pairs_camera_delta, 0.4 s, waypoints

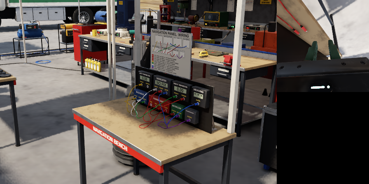R 331 -31 2678, 11 97 -23, 97 -6 21, 28. Base. Camera 878, 0 -96 -28

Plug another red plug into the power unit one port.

position x=-70 y=+65 z=-44 rotation rx=-0.2 ry=-0.3 rz=-0.1 | base forward=+0 left=+0 turn_left=+0.0
